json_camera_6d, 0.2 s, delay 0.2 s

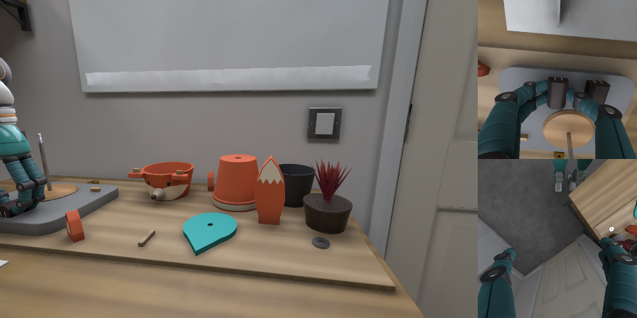R 317 -182 -15, 0 97 22, -69 -16 70, 126, tips 0 -75 146, 12 74 147, -12 74 147. L -419 84 418, 2 97 22, -99 -1 13, 23, tips 0 20 144, 12 -20 146, -12 -20 146. Base. Head 46 13. Camera 225, 0 -97 -22
{"right": {"position": [0.317, -0.182, -0.015], "rotation": [-0.719, 0.156, -0.677, -0.695, -0.161, 0.701], "gripper": 0.126, "thumb": [0.000, -0.075, 0.146], "index": [0.012, 0.074, 0.147], "middle": [-0.012, 0.074, 0.147]}, "left": {"position": [-0.419, 0.084, 0.418], "rotation": [-0.125, 0.223, -0.967, -0.992, -0.009, 0.126], "gripper": 0.023, "thumb": [0.000, 0.020, 0.144], "index": [0.012, -0.020, 0.146], "middle": [-0.012, -0.020, 0.146]}, "base": [0.000, 0.000, 0.000], "head": [0.800, 0.226]}

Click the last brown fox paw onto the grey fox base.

{"right": {"position": [0.316, -0.183, -0.015], "rotation": [-0.719, 0.158, -0.677, -0.695, -0.161, 0.701], "gripper": 0.126, "thumb": [0.000, -0.075, 0.146], "index": [0.012, 0.074, 0.147], "middle": [-0.012, 0.074, 0.147]}, "left": {"position": [-0.419, 0.079, 0.417], "rotation": [-0.124, 0.221, -0.967, -0.992, -0.010, 0.125], "gripper": 0.009, "thumb": [0.000, 0.013, 0.141], "index": [0.012, -0.013, 0.144], "middle": [-0.012, -0.014, 0.144]}, "base": [0.000, 0.000, 0.000], "head": [0.798, 0.226]}
